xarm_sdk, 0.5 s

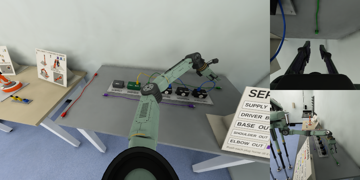R 834 -487 100, 1 -84 -54, 100 1 -1, 30. Base. Camera 237 10 502, 71 9 -70, 12 -99 0
arm.set_servo_cartesian([833.9, -487.5, 100.2, -178.8, 57.0, 91.8])
arm.set_gripper_position(213)
base.move(0.0, 0.0, 0.0)

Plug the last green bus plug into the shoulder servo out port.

arm.set_servo_cartesian([840.0, -497.4, 67.4, -146.0, 58.2, 128.4])
base.move(0.1, -0.2, 0.0)
